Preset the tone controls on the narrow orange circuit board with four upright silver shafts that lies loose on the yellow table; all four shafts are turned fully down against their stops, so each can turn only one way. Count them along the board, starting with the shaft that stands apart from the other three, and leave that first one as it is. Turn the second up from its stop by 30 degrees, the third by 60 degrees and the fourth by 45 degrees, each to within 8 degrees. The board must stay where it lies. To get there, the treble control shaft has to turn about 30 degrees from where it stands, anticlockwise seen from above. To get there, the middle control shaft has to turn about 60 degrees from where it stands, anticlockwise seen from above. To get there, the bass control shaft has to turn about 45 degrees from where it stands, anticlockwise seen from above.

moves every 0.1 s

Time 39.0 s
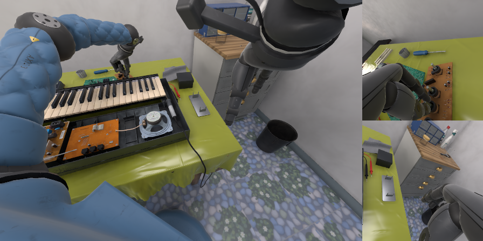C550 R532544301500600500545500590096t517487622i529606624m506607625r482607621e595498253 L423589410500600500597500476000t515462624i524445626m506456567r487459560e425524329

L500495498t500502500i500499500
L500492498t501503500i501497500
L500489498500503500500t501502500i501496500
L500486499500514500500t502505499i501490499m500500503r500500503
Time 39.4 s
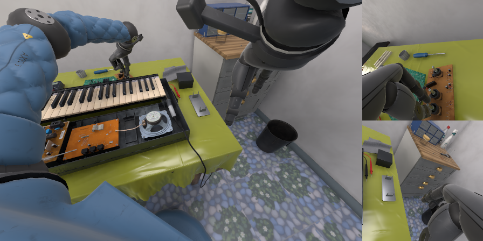C550 R532544300500600500545500590096t517487622i529606624m506607625r482607621e595498253 L423586410500600500596500471000t515466624i524447626m506456567r487459560e424522328

L499484499500525500500i501489499m500500505r500501504
L500487498500530499500t501502500i501493499m500500506r500501505e467494486
L502492496500531499500t500499500i500498500m500500505r500500504
L503496495500531500500t500498500r500500503
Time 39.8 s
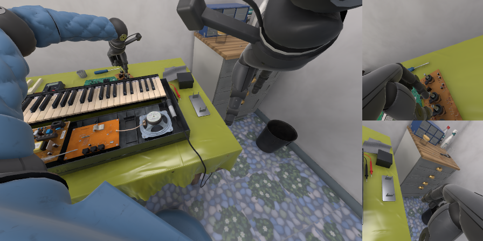C550 R532545301500600500545500590096t517487622i529606624m506607625r482607621e595498253 L424582410500600499573500432005t516468624i525438625m506456574r487460565e410519323

L505498494500531500500i500502500
L506498493500531500500m500500501
L506498492500531500500
L506498492500532499500
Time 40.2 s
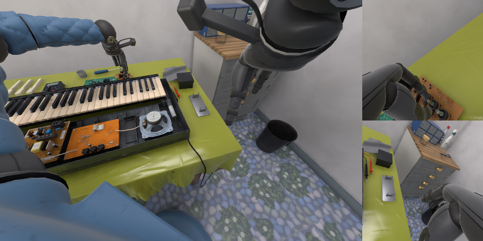C550 R532545301500600500545500590096t517487622i529606624m506607625r482607621e595498253 L426582407499600499532500405003t516468623i525440625m506456575r487460567e398521316

L505498493500532499500
L504500494500531500500
L503503496500529500500
L501508497500518500500
